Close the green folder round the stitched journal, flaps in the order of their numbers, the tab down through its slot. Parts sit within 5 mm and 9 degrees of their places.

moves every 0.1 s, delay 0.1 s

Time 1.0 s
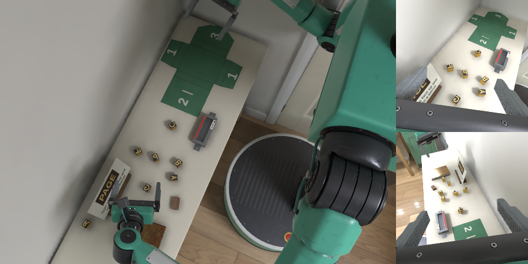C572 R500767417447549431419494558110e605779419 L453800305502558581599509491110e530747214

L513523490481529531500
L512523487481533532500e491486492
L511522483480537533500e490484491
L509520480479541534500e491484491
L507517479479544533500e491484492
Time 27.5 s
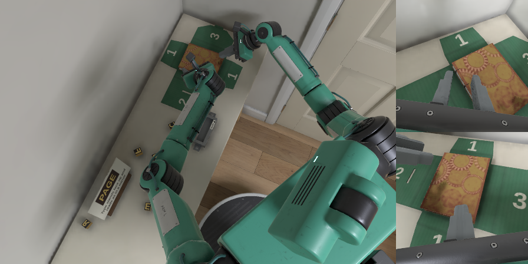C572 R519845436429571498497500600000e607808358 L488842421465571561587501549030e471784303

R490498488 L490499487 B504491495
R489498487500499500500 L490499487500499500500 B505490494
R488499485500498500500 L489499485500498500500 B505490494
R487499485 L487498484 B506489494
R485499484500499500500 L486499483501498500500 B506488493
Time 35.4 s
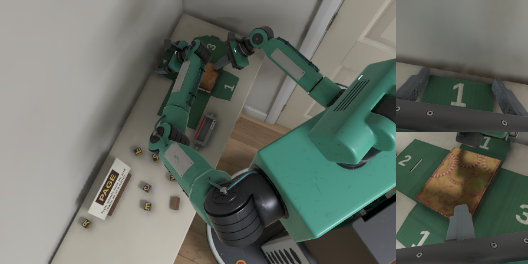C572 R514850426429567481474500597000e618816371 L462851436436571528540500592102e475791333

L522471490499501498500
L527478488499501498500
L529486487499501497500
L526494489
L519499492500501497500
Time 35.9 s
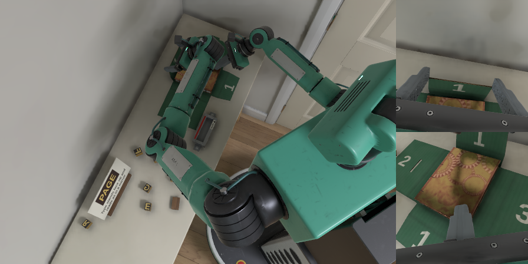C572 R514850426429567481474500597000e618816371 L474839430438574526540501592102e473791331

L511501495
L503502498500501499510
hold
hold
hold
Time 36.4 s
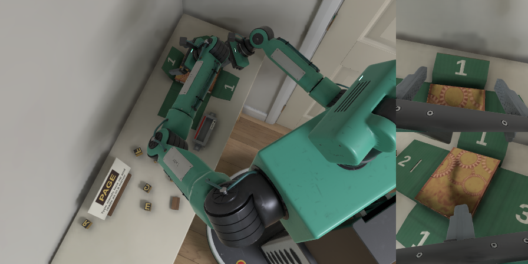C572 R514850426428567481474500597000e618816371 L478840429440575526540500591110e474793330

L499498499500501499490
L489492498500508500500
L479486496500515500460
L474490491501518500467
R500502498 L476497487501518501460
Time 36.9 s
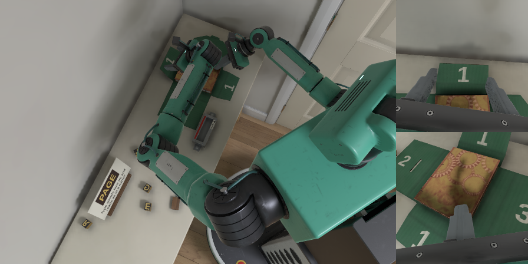C572 R514850426428567481474500597000e618816371 L472836428445575535554500584069e467791325

R500497498 L478501485501518501466
R498492498 L480502485501519501460
R485491496 L482503485501518501467
R471495492 L485505487502518501500
R464498490 L487512490503518501500
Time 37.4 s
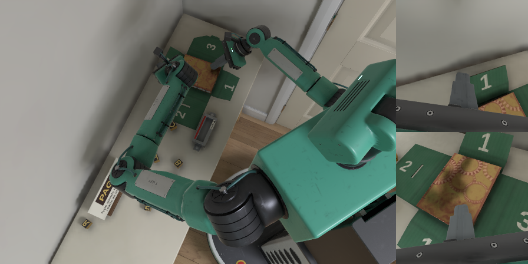C572 R509848425429568481474500597000e616815371 L461837420459574554579500561000e449787307

R465500490 L488520492503518502500
R479505494 L491524495504518502500
R494510498 L494523496504517502500
R502507500 L498513497503511502500
R502503500
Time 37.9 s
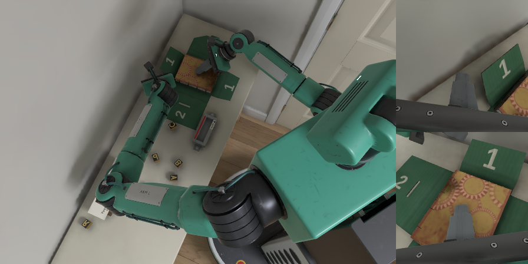C572 R497850422429568481474500597000e606814371 L455848417476568569595500533000e441784295

hold
hold
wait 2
L501499501
L501499502
hold
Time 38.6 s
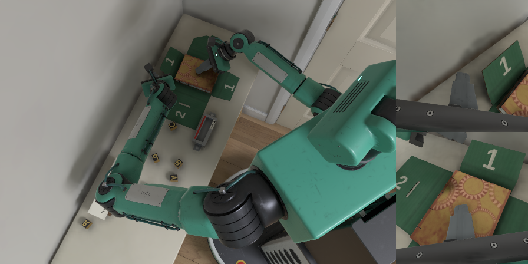C572 R497850422429567481474500597000e606814371 L456849417477568570595500531000e441784294

hold
hold
L505509506501506500500
L510518511501510500500
L512515513501508500500
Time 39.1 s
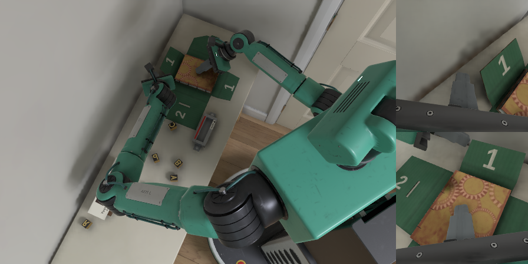C572 R497850422429567481474500597000e606814371 L457852419481567571597500526000e441784295

L511505511501504500500
L512494505500502500500
L515485498
L517480494
L520478493
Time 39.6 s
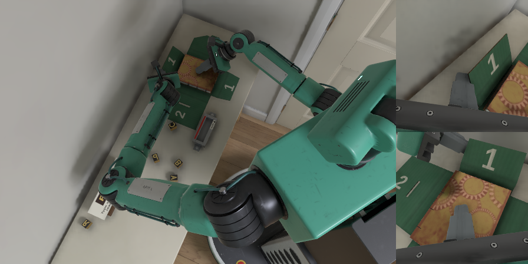C572 R497850422429567481474500597000e606814371 L464851422485567573598500520000e443784299

L523478492499500500500
L525480492498500500500
L526487494498499500500
L525495497498498499500
L523503501498498499500
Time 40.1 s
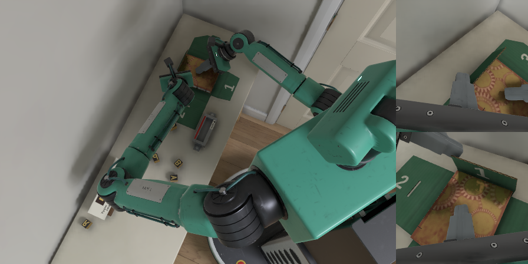C572 R497850422429567481474500597000e606814371 L475842418485569571598500521000e442784298

L519509503498498499500
L514513504499498500500
L509515505499498500500
L505517505
R502502500 L502516504
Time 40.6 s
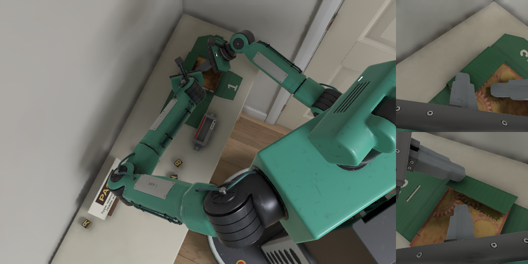C572 R497850422429567481474500597000e606814371 L482846419483571569597500524000e448788303

R502495500 L500511502
R502488499501499499510
R505488499502493497500
R511494498503486495508
R518497498504482495500
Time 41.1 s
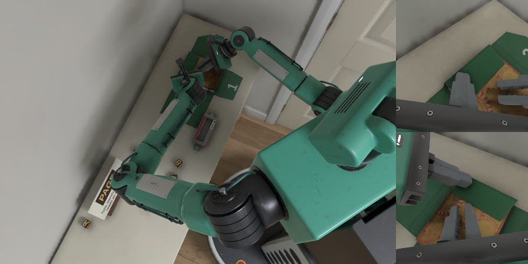C572 R499846422433570477467499594018e606813373 L483849421482570569597500525000e449790304

R524498497504481495509
R529499496503482494500
R531499496503482494509e515493520
R531499496503482495500e516493518
R531499496503482495509
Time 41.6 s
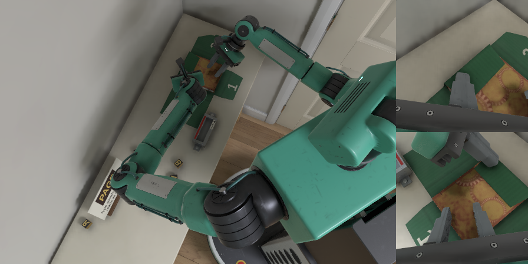C572 R513846420451579462437498577036e612810384 L483849421482570569597500525000e449790304

R527500495504483495500
R524501495504483495500
R519503492504483497500
R515506489504485500500
R511510486503486502500
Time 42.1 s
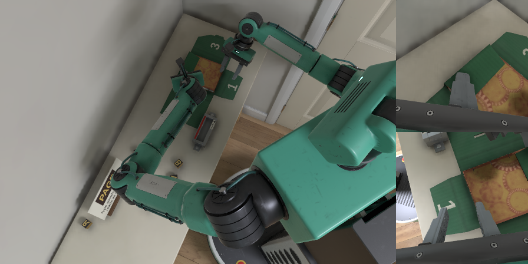C572 R526847416470585456415498553045e619807390 L483849421482570569597500525000e449790304

R510514484503485502500
R507513486504485502500
R505510490504487502500
R503505494502492501500
hold
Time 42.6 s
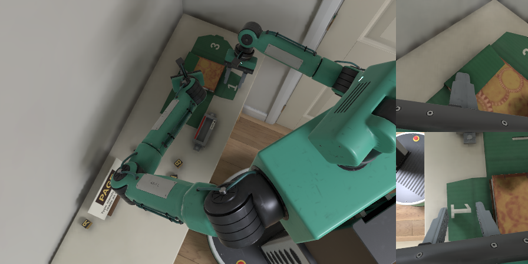C572 R530853409479587455405492530045e622807389 L483849421482570569597500525000e449790304

R500499500500499500500
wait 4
R500500500
hold
R501500501
hold
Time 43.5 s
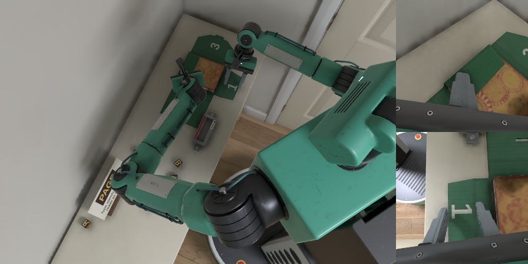C572 R530853409479587455404492528045e622807390 L483849421482570569597500525000e449790304

hold
hold
R505507500500501500500
R509514501500502500500
R504510502500502500500
R497504504
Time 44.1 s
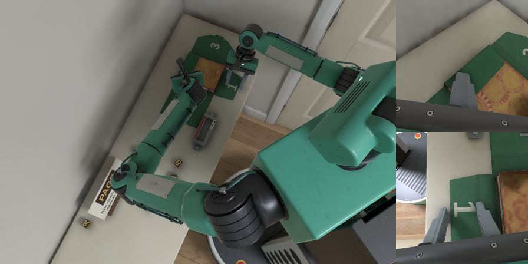C572 R532856410478586455405492529045e624808389 L483849421482570569597500525000e449790304

R496502504
R497499504
R497495503
R497491502 L500506499
R495486501
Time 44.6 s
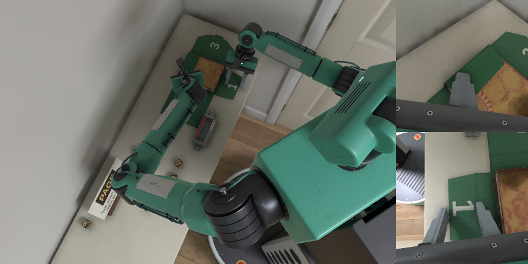C572 R531855411479586454405493530046e622807390 L483849421482570569597500525000e449790304

R492484502
R489484504
R487485504
R487488504
R487492504500501501500
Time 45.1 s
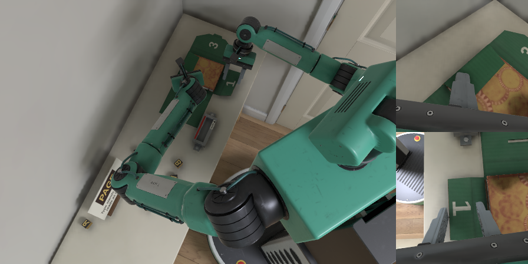C572 R528848412479587455405493530046e620806392 L483849421482570569597501525000e449790304

R491499503499506497500
R499505502497510494500
R502504501498508496500
R502501500499503498500
hold
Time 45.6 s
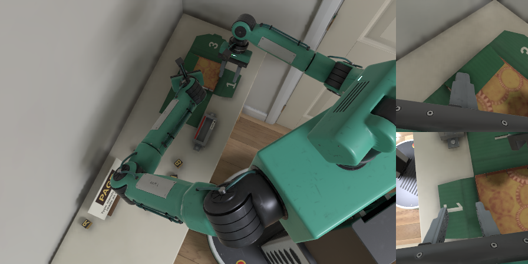C572 R525848414480587454408500540045e616806392 L483849421482570569597500525000e449790304

R500499499500500500460
R500499499500500500460
R500500500500500500460
R500500500500500500479
hold
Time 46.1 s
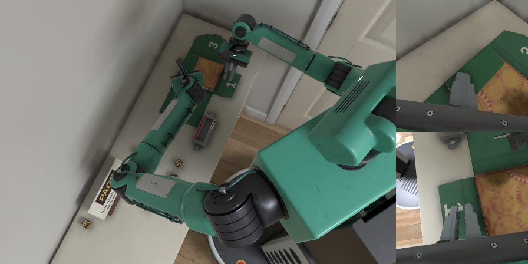C572 R525848414480586454408500540000e616805392 L483849421482570569597500525000e449790304

hold
R500498499
R497493500 L500506497
R492489500 L500506495
R489488501 L499506494
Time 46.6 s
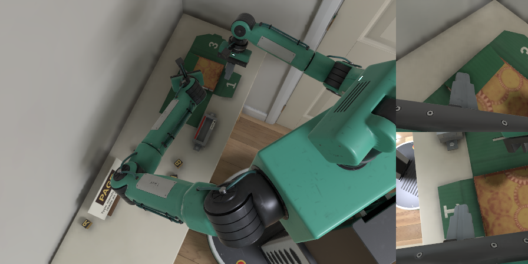C572 R524847414480586454408500540000e615805392 L483849421482570569597500525000e449790304

R488490501 L498506493
R488493501 L498506492
R488495501 L498506493
hold
hold
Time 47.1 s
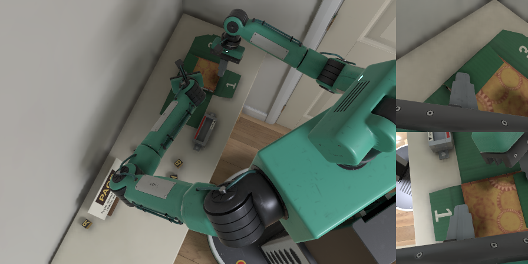C572 R518842415480586454408501540000e609803394 L482849420483570570597500524000e449790302

hold
R500499500
R500500500501499501523
R505500499501496503500
R512500497502493504540
R516501496502492504522
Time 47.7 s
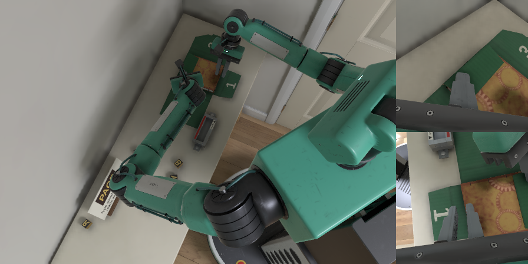C572 R518842415480586454407498538023e610803394 L482849420483570570597500524000e449790302

R519504494502492504500
R526514491501495503500
R528523489
R518526493
R504524498
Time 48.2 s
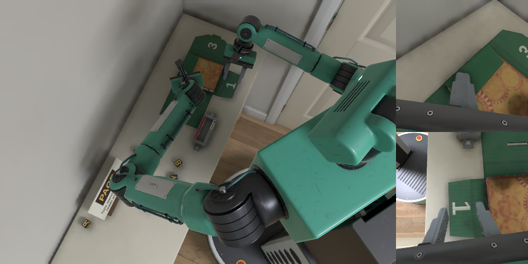C572 R530848411479587454404492528045e622807391 L482849420483570569597500524000e449790302

R495514501
R491502503
R492494502
R494489501
R492486502e494495508
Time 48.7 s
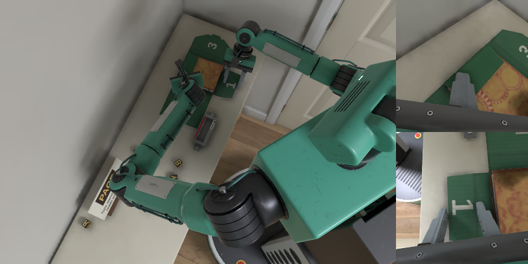C572 R529854412480586454404492528046e620807390 L482849419483570569597500524000e448790302

R489485503
R487487504
R487491504500501500500
R492497503499506497500
R498502502497510493500
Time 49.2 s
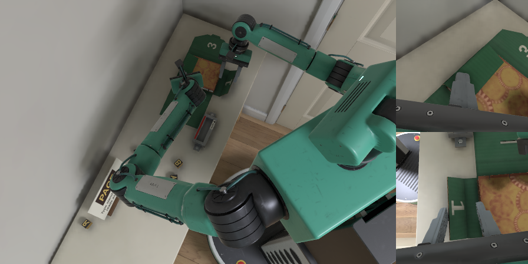C572 R525848414480587454404493528046e616804394 L482849419482570569597500525000e448790302

R500502500498508495500
hold
hold
R500500500500500500460
R500500500500500500460
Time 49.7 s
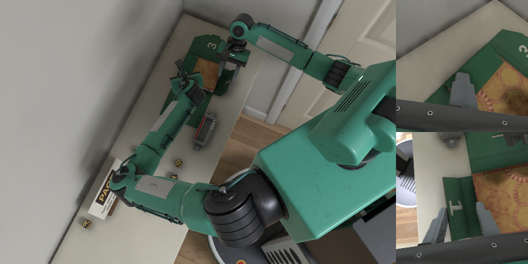C572 R524848414481587454407500538046e614805393 L482849419483570569597500525000e448790302

R500500500500500500460
R500500499500500500476
hold
R500500499
hold
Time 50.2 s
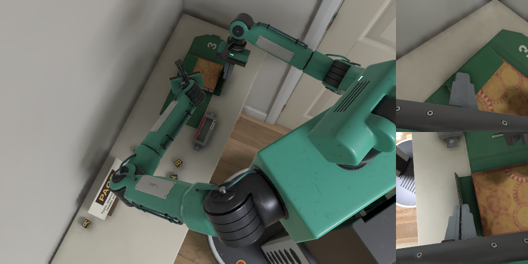C572 R524848415481587454407500537001e614805394 L482849419483570569597500524000e448790302

hold
R501497497
R501495496 L499506496
R499493497 L498506495
R496491498
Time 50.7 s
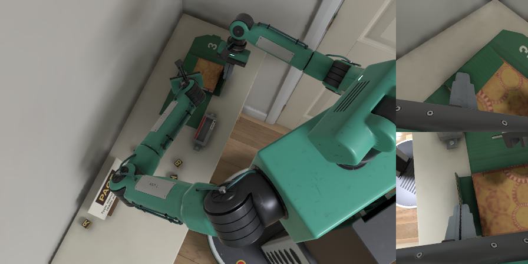C572 R524848414481587454407500538001e614805393 L482849419483570569597500524000e448790302

R491489501
R487489503
R486492504
R487495503
R491498501
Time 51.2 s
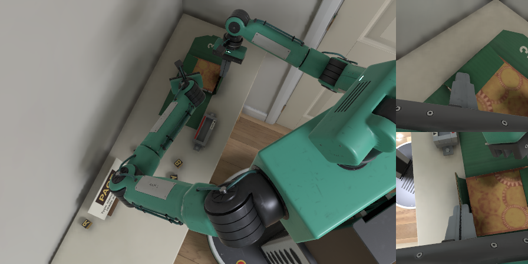C572 R520843415482587453407501538001e610803395 L482849419482570569597500525000e448789302

R495500500
hold
hold
R498501498501500501540
R498501498501500501540
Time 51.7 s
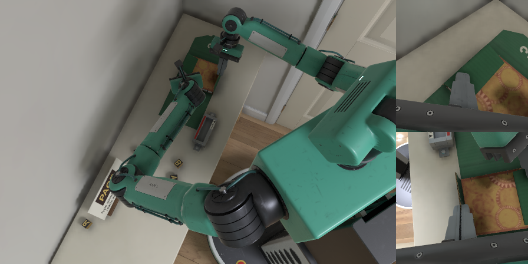C572 R518842416482587453407501538001e608802396 L482849419482570569597500525000e448789302

R499500499500500501540
R501499500500500501540
R501499499500500500540
R500500499500500500524
R500500500
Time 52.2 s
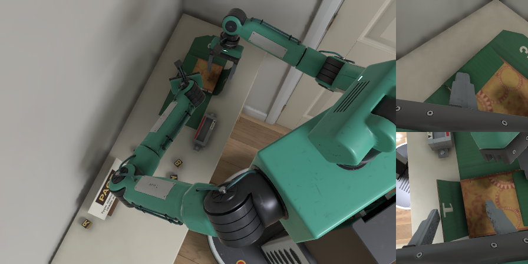C572 R517843415481587453407500538083e608802395 L482849419482570569597500525000e448789302

hold
R499499502
R489501512
R478503522
R475503523
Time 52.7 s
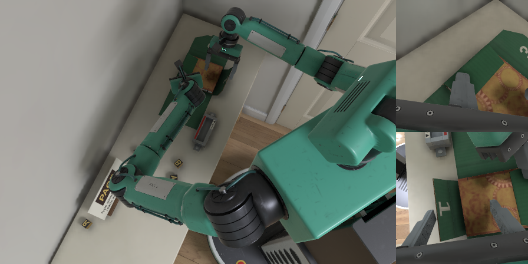C572 R515843418481586453408500538088e605801396 L482849419482570569597500525000e448789302

R477504520
R481508515
R485512510
R489514506
R495514503 L500504497
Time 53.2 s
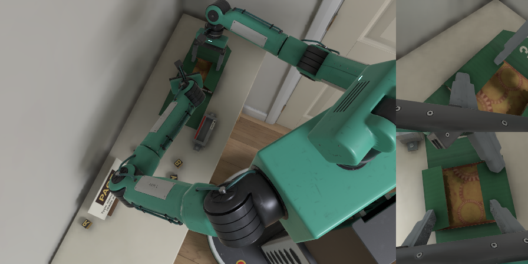C572 R503847428481586453407501538088e590792401 L482849419483570569597500525000e448789302

R498508501 L500497496
R500506500501501500500 L500489494499498499500
L498486492498492499500
R500506499501501500496 L499490486497486499500
L503493478497484498500
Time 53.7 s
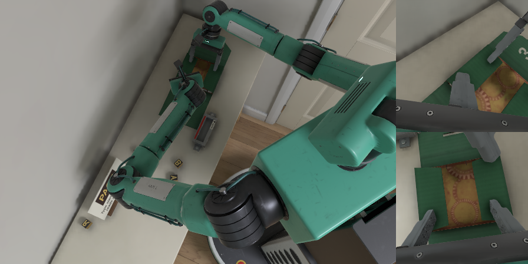C572 R502850428481586453407500538088e587791401 L481846416479571567595500530000e447789301

L505494470496483498500
L505495466496482498500
L506497464497482498500
L506498465497483498500
L506500466496482498510
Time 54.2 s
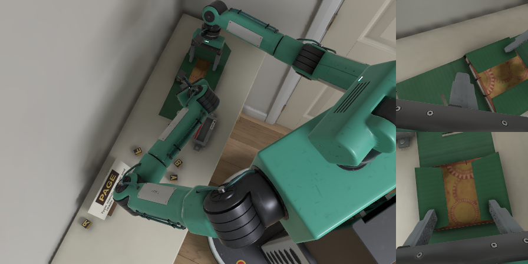C572 R502850429481586453407500538085e587791401 L483843400463576553581499558000e451794296

L505503469498483497509
R502506499 L504506472500484497514
L504511472500484496500
L504514471500484496513
L503515473500484496500
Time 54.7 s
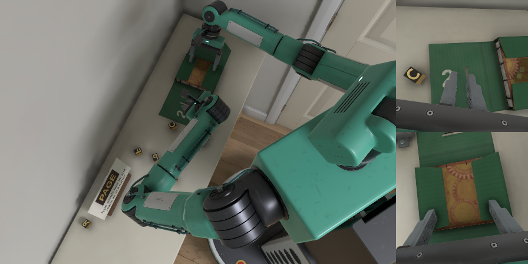C572 R502850429481586453407500538085e587791401 L486845383454580537559496581015e457801288

L503516475501484496508
L503513480501484497500
L503510484500485497500
L502506491500491498500
hold
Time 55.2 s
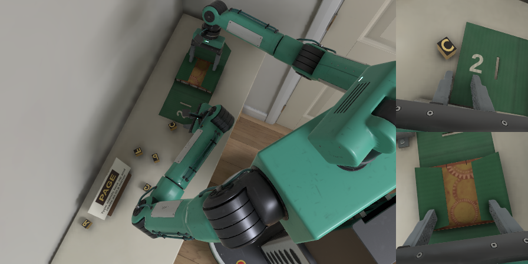C572 R502850429481586453407500538085e587791401 L487853371450584524532492594030e463806281

hold
hold
L503507501500500500500
L504513502500499500500e509505500
L505509505
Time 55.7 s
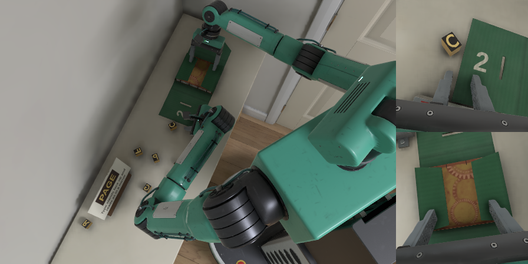C572 R502850429481586453407500538085e587791401 L488856371450584522529492595030e464807281

L505504508
L505502508
L504498507
L503491505
L502483504
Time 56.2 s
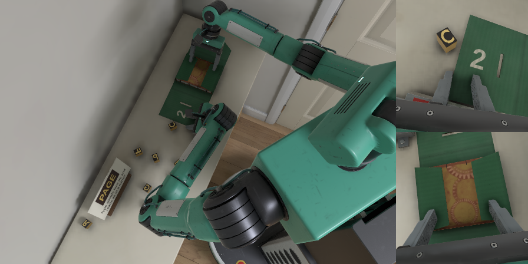C572 R502850429481587454407500538085e587791401 L489855372449584521529493596031e467808283

L503475506502500500500
L505470510502501502500
L508467515502502504500
L510466520503502504500
L512469525503502504500
